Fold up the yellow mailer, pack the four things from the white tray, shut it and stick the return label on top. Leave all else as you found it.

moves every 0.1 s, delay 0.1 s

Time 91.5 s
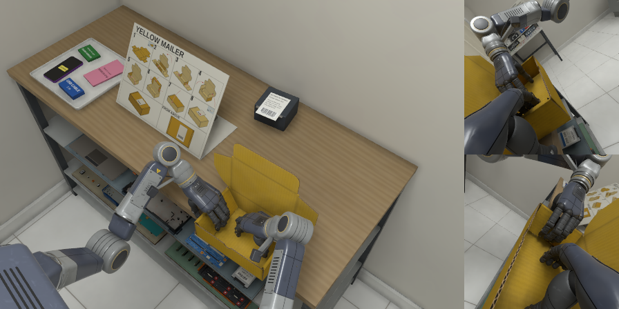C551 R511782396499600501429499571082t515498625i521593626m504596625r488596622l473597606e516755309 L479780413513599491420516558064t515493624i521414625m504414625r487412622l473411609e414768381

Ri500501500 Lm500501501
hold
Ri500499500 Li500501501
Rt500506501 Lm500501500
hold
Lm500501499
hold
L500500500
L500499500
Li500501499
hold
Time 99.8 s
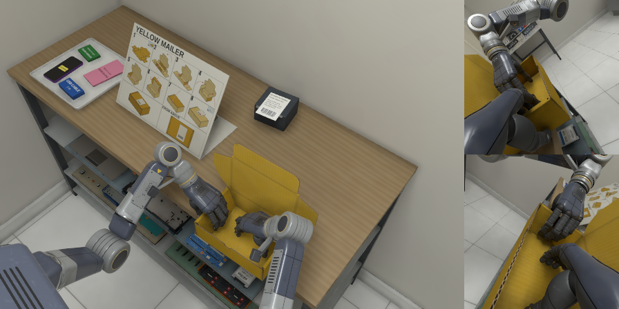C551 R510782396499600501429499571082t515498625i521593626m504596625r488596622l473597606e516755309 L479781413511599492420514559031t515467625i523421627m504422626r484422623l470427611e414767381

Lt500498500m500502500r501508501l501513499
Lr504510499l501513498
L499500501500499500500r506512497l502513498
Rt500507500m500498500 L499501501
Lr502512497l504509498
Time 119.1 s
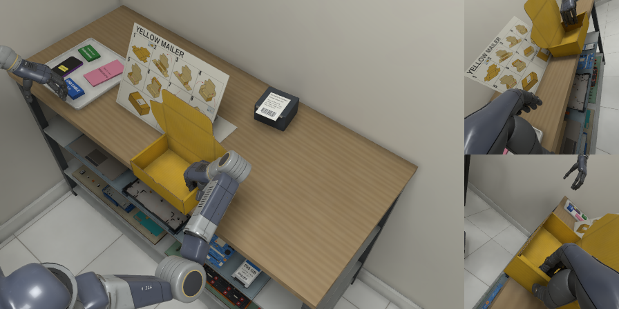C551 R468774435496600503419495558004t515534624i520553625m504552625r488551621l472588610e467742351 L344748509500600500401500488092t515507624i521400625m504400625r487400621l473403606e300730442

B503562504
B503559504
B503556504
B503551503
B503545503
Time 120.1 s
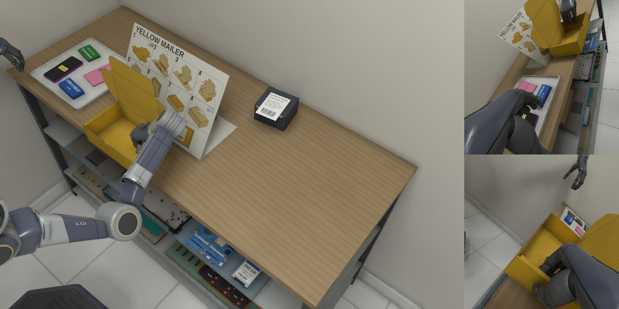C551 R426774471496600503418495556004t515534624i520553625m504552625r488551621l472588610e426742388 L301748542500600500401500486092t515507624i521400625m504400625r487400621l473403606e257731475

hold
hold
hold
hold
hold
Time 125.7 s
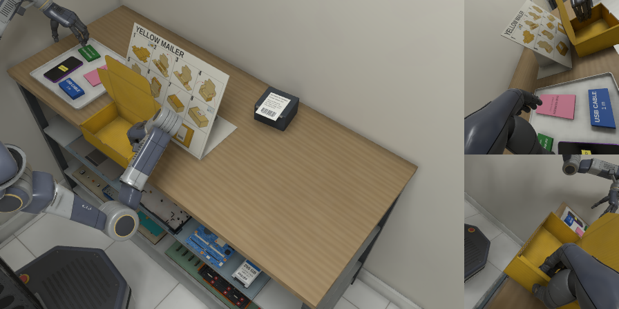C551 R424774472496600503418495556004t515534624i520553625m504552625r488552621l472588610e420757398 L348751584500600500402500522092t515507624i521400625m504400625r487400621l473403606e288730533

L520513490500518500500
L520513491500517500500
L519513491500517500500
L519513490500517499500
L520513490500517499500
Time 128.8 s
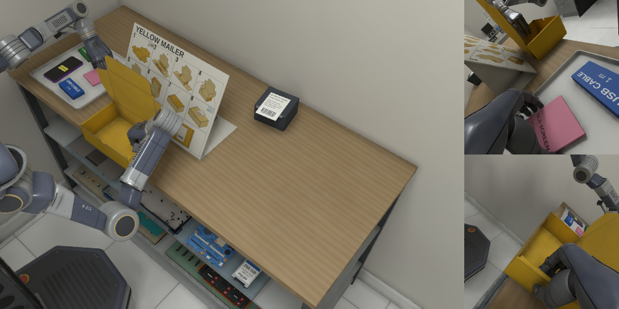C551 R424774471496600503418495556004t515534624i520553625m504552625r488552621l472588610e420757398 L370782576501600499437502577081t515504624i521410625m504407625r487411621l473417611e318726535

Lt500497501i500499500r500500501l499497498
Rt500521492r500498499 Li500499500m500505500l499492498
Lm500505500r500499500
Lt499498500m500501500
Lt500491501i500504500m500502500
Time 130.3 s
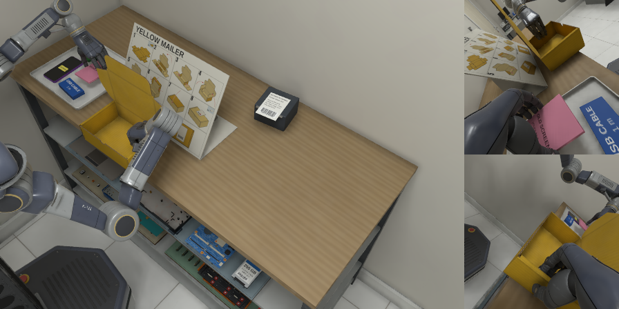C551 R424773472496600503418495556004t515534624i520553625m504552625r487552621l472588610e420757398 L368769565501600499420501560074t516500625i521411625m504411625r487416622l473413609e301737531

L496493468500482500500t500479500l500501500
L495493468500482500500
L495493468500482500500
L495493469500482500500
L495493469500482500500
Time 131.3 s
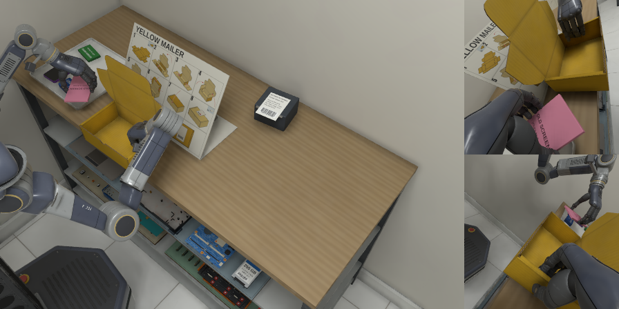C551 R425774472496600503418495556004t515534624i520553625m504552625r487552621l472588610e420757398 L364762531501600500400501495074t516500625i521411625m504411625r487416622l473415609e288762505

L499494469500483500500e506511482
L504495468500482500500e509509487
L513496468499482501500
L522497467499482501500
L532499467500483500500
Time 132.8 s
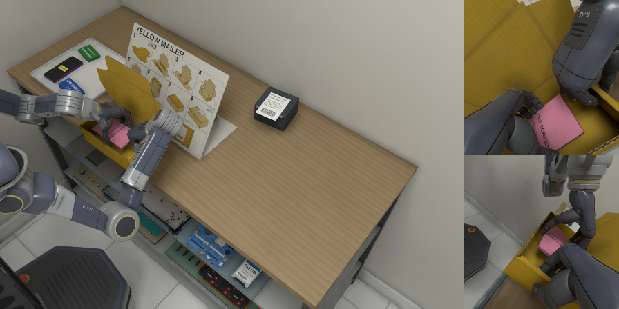C551 R425774471496600503418495556004t515534624i520553625m504552625r487552621l472588610e420757398 L404772489500600500437500422074t515500625i521411625m504411625r487416622l473416609e330759504

L500526501
L500515500
hold
Lt500481500i500510500m500506499r500502500
Lt500484500i500506500m500504500r500502500l499499500
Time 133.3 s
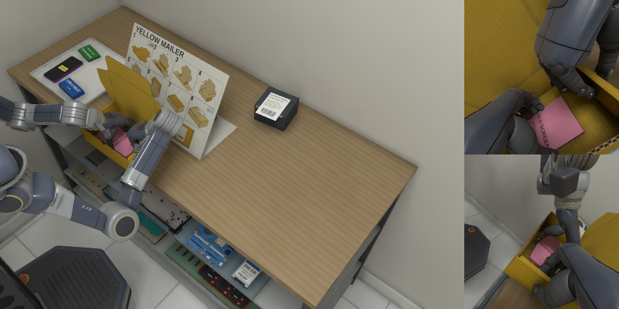C551 R425774471496600503418495556004t515534624i520553625m504552625r487552621l472588610e420757398 L404781490501600501437501422068t515497625i521415625m504413625r487417621l473416609e323764500

L499500500500500500500t501482500i500508500m500506500r500502500l499501500
hold
Lt501480499i500510499m500508499r500503500
Li500511499l500502500
hold
L499499500500500500500m500509499r500499500l500501500
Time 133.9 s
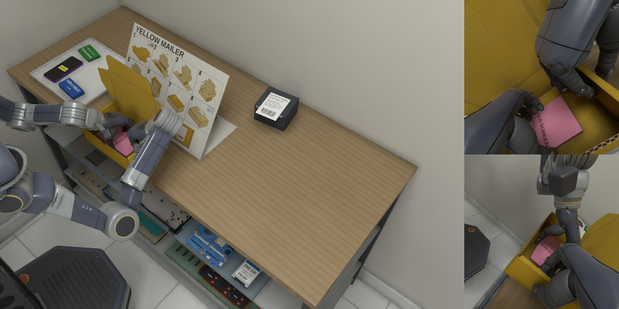C551 R425774471496600503418495556004t515534624i520553625m504552625r487551621l472588610e420757398 L404780490501600501437502422068t515496625i521414625m504412625r487421622l472418609e323764500

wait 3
Lt501487500i500507500m500506499l500499500
Lt500497500i500502500m500501500l500499500
Lt500501500i500499500m500499500r500499500
L499500499t500502500i500497500m500497500r500497500l500498500
Lt500503500i500496500m500496500r500496500l500496500
Lt500505500i500492500m500494500r500493500l500494500
Lt500507500i500487500m500490500r500484500l500486496
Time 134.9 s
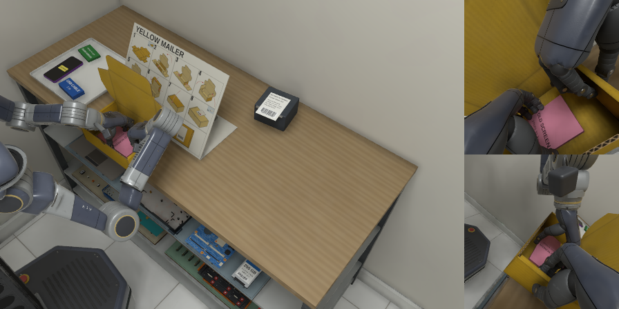C551 R425774471496600503418495556004t515534624i520553625m504552625r487551621l472588610e420757398 L404780490501600501437502422073t515499625i521412625m504409625r487417622l472415609e323764500

Lt500505500i500488499m500493500
Li500496500m500497500r500491500
Li500501500
L499494500499500501500
L497480498i500502500
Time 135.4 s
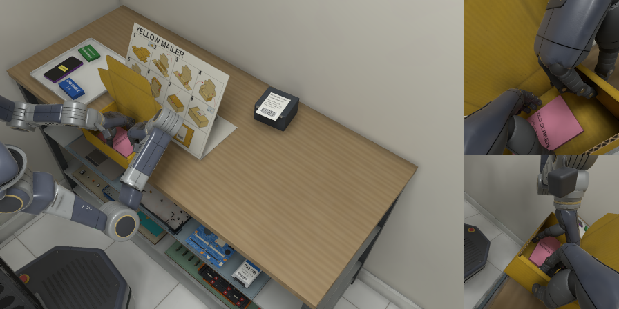C551 R425774471496600503418495556004t515534624i520553625m504552625r487551621l472588610e420757398 L404781490501600501437502422090t515506624i521400625m504401625r487401622l472401605e323764500

L496469497499500501500
L495472499
L494478501500499500500
L493481501
L495481500e510488512
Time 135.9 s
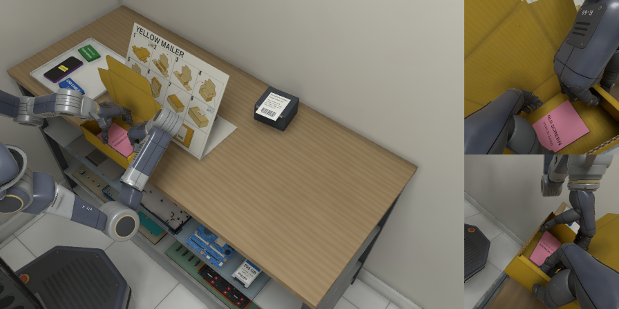C551 R425774471496600503418495556004t515534624i520553625m504552625r487551621l472588610e420757398 L403768489500600500437500422089t515506624i521402625m504401625r487401622l472401605e330760503

L496480500500499499500e513464539
L483485510500495500500e500452554
L465493525500491501500e479454553
L454497532500488501500e463464544
L451498533500487501500e455474534
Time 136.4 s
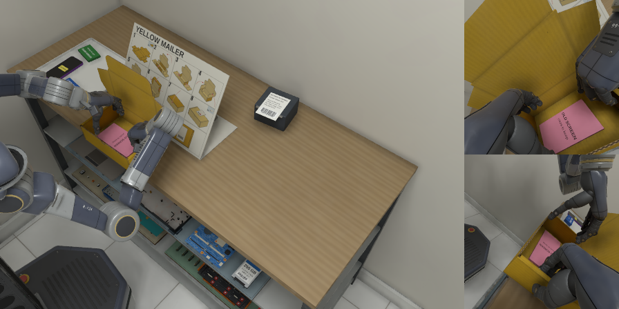C551 R425774471496600503418495556004t515533624i520553625m504552625r487552621l472588610e420757398 L395760494501600501443501418089t515505625i521402625m504401625r487401622l472401605e329743522

L452499532499487501500e450483523
L453499532500488500500e446482517
L454498532500488500500e443473516
L454498533500487501500e441464513
L456499534500485501500e442459508
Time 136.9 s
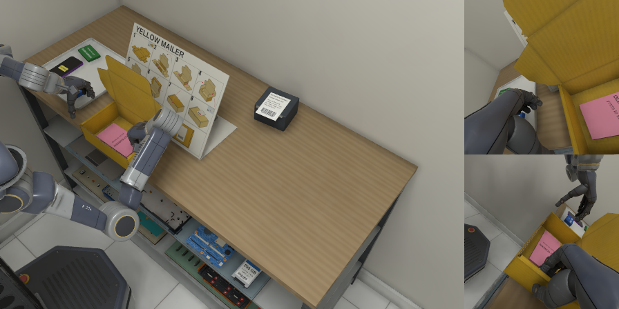C551 R425774471496600503418495556004t515534624i520553625m504552625r487552621l472588610e420757398 L369760512501600501464501407089t515505625i521402625m504401625r487401622l472401605e301730535

L459500536500484501500e445457501
L466502537500483501500e457461497
L475503537501481500500e473477495
L483503536501480500500e485493496
L487503535501481500500e492500497
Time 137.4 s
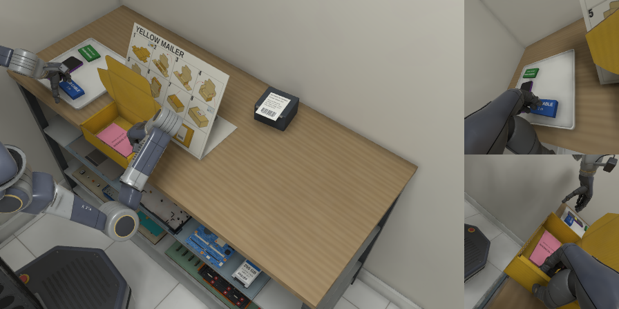C551 R424774471496600503418495556004t515534624i520553625m504552625r487552621l472588610e420757398 L349761532500600501494501400089t515505625i521402625m504401625r487401622l472401605e276711535

L488503535501481500500
L488503534501481500500
L487504534500481500500
L488504534500481500500e504502501
L488503534501481501500e506500503
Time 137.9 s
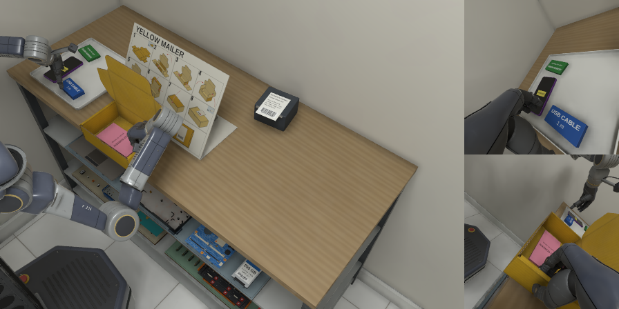C551 R424774472496600503418495556004t515534624i520553625m504552625r487552621l472588610e420757398 L343763552500600500530501405089t515505625i521402625m504401625r487401622l472401605e273713533

L488503534501481501500e507502503
L488503534501481500500e509503503
L489503534501481500500e510501504
L488504534501481500500e513501505
L488504533501481500500e514501505
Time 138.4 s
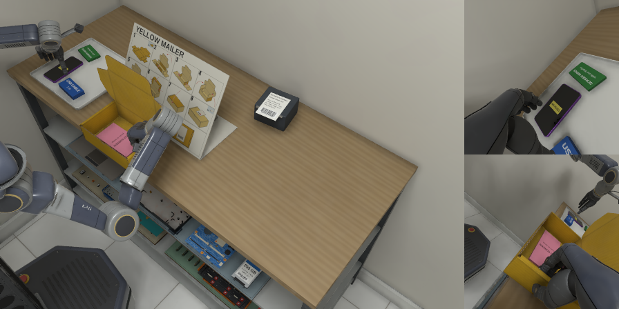C551 R424774472496600503418495556004t515534624i520553625m504552625r487552621l472588610e420757398 L336765571499600500562501422089t515505625i521402625m504401625r487401622l472401605e277713535

L490510527501484500500
L494521517501490500500
L496521508501495500500
hold
L499500499
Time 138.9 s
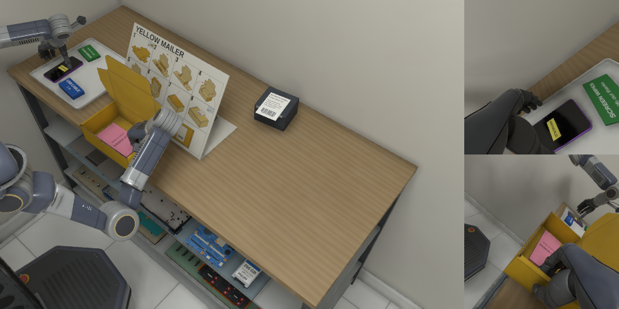C551 R424774472496600503418495556004t515533624i520553625m504552625r487552621l472588610e420757398 L332773584499600500579501439089t515505625i521402625m504401625r487401622l472401605e282717536

hold
L500499499i500501500l500499499
Rt499521492r500499500 L501506500t500496500i500504500m500505500r500504500l500502501
L503516501l500501500
L503520501500499500500t500498500i500501500m500501500l500503502
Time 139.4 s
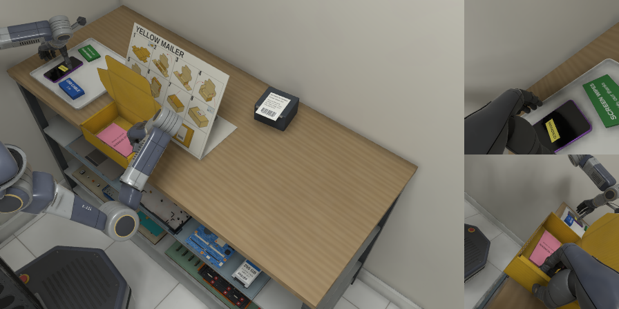C551 R424774472496600503418495556004t515534624i520553625m504552625r487552622l472588610e420757398 L332775584499600501579502439086t515504625i521404625m504402625r487402622l472401605e282718536

L501518500t500491501i500505501m500502500e507507500
L500512499t500497500i500502500m500501500e504503500
Lt500491501i500505501m500503500
Lt501485501i500507501m500505500
Lt500502500i500497500m500499500
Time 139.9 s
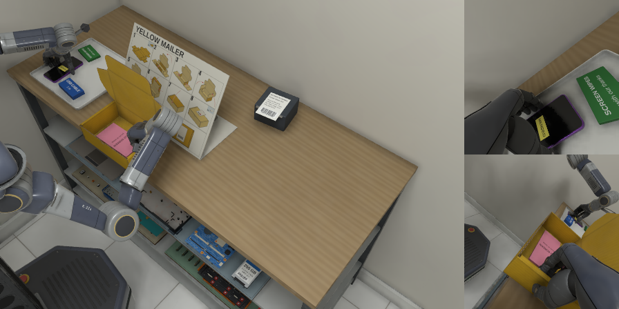C551 R424773471496600503418495556004t515534624i520553625m504552625r487552622l472588610e420757398 L332782585499600501580501440076t515499625i521409626m504406625r487405622l472404607e284721535

Lt500504499i500495499m500498500
Lt500502499i500498499m500504500r500504500l500501501
Lt500499499m500505500l500502501
Rr500498499 Lt500496500i500504500m500505500r500505500l500504501
Lt500494500i500504500m500505500r500505500l500505502
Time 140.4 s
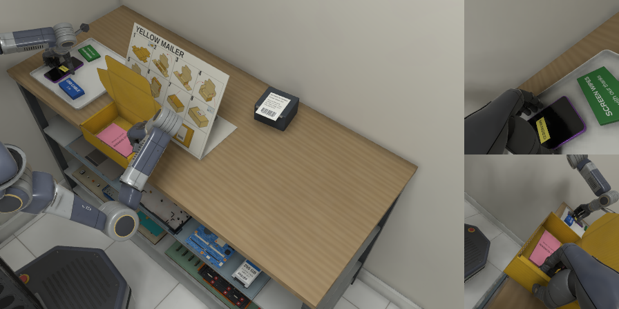C551 R424774472496600503418495556004t515534624i520553625m504552625r487552622l472588610e420757398 L332782585499600501580501440076t515500624i521409626m504409625r487408622l473406607e284721535

Lt500494500i500504500m500505500r500505500l500505501
Lt500494500i500504500m500505500r500505500l500508501
Lt500493500i500504500m500505500r500505500
Lt500493500i500504500m500505500r500505500l500505500
Lt500498500i500504500m500505500r500505500l500505500
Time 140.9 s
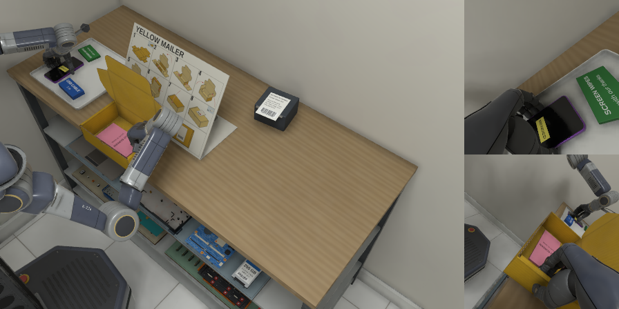C551 R424774471496600503418495556004t515533624i520553625m504552625r487552622l472588610e420757398 L333782585499600501580501440067t515496624i521415626m504415625r487416622l473416609e284721535

Lt500497501i501500500m500500501r501500500l500501500
Lt500488501i500503500m500501500r500501500
Lt501480500i500506500m500503500r500501500
L500500499t501475498i499510499m500505499r500502500
L499486498m500506499r500503500
L500471496501502501500i500511499m500507499l500501500
L504468485501508501500t501479498
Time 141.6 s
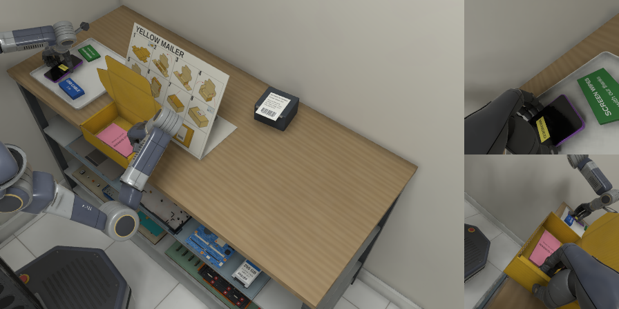C551 R425774472496600503418495556004t515533624i520553625m504552625r487552622l472588610e420757398 L333778585499600501580502440063t515493624i520415625m504415625r487417622l473418609e284720535

L508474472500514500500i500512499r500503499e487488499
L509483465500517500500e487491498
L510489464500518500500e489495497
L511492464499519500500e491497497
L511493465499519500500e493496498
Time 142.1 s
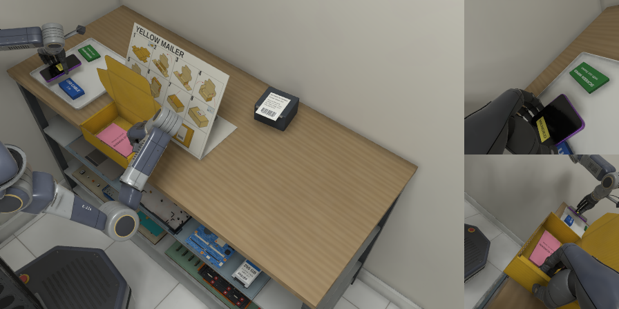C551 R424773472496600503418495556004t515534624i520553625m504552625r487552622l472588610e420757398 L337768569499600502560502420063t515493624i521415625m504415625r487420621l473419609e277715535

L511493464499519500500e494497498
L510492464499518500500e496496499
L510492464499518500500e498495500
L511492464500519500500
L511492464500519500500
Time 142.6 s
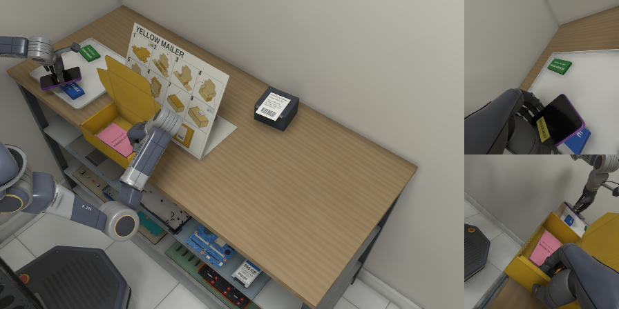C551 R424774472496600503418495556004t515534624i520553625m504552625r487552622l472588610e420757398 L343765551499600501528501404063t515493624i521415625m504415625r487420621l473419609e274713534

L511492464499519500500t500479498
L511492464499519500500e504494503
L512492463500518500500e510495505
L517493462500518500500e518499508
L523495461499518500500e528499511
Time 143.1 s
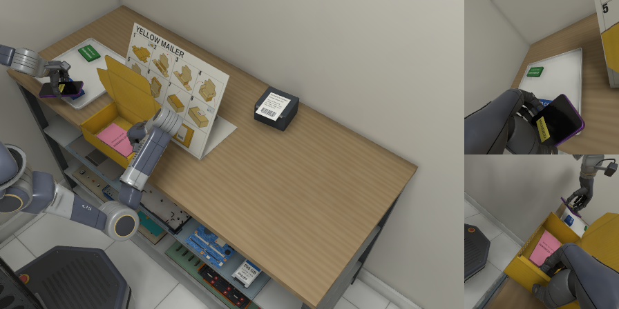C551 R424773472496600503418495556004t515534624i520553625m504552625r487552622l472588610e420757398 L350761531499600502493501400063t515493624i521415625m504415625r487420621l473419609e276711535

L531497462499518500500e544498511
L538498463499516500500e554489513
L542499464499515500500e561488508
L544499465500513500500e561497503
L544499466500513499500e558502496
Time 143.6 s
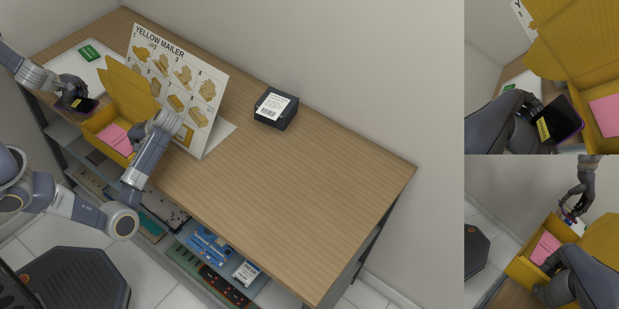C551 R425774472496600503418495556004t515534624i520553625m504552625r487552622l472588610e420757398 L369760512499600500463500407063t515493624i521415625m504415625r487420621l473419609e300707541

L543500466500513499500e554501492
L543500466499513500500e550500489
L543501467499513500500e545502486
L538509472500511499500e536505486
L530520480500508499500e525510488
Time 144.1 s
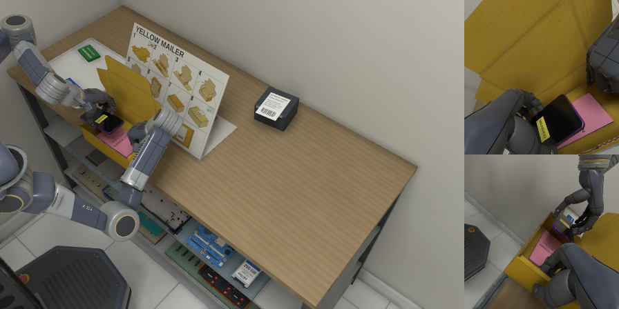C551 R425773471496600503418495556004t515534624i520553625m504552625r487552622l472588610e420757398 L394761494499600500442500419063t515493624i521415625m504415625r487420621l473419609e330708536

L518531491500505499500e511514493
L507537500
L501533503e494523498
L499523502t499479498m501508498r500501501
Rt498521492r501497499 L498511501
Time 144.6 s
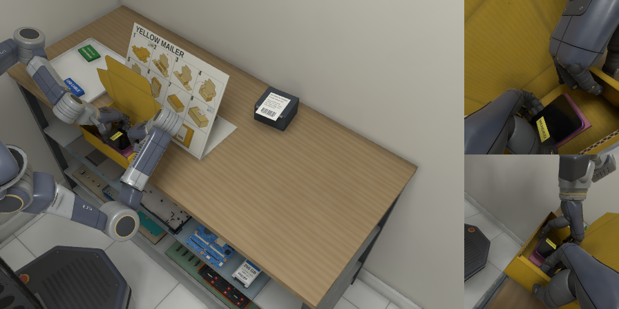C551 R425774471496600503418495556004t515533624i520553625m504552625r487552622l472588610e420757398 L401778491500600500437500423063t515493624i521415625m504415625r487419621l473419609e336716532

hold
hold
Lt501482499i500508500m499504500r500503499
L500499500500500500500t502482499m499504500
Lt502481498i500506500m500505500r500502500
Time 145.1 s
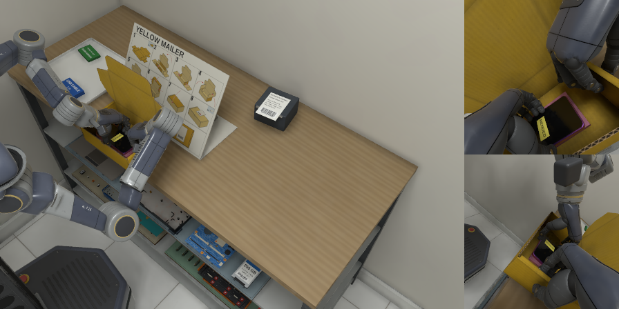C551 R425774471496600503418495556004t515533624i520553625m504552625r488551622l472588610e420757398 L401778491501600501437501423058t514491624i521419625m504417625r487421621l473419609e336718531

Lt501479497i500511499m500510499r500502500l500503500
L498500500
Li500512499r500502500
L499499499500500500500
hold
Lm500511498r500502500
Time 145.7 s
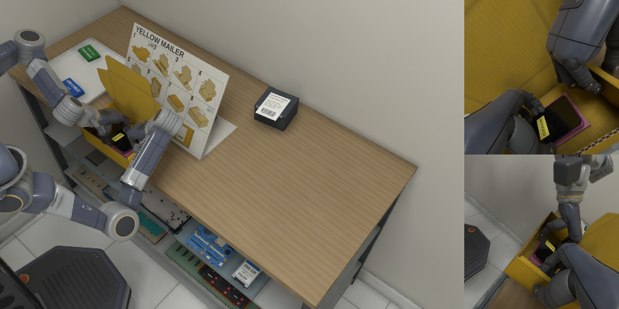C551 R425774471496600503418495556004t515533624i520553625m504552625r488551622l472588610e420757398 L401778491501600501436502423057t515489624i521418625m504416625r487424621l473422609e336718531

hold
hold
Lr500499500
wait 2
Lt500483498i500510499m500509498
Lt500493500i500504500m500504500
Lt500501500i500499500m500499500l500499500
Lt500502500i500498500m500498500r500498500l500498500
Lt500503500i500496500m500496500r500497500l500496500
Lt500504500i500495500m500495500r500495500l500495500
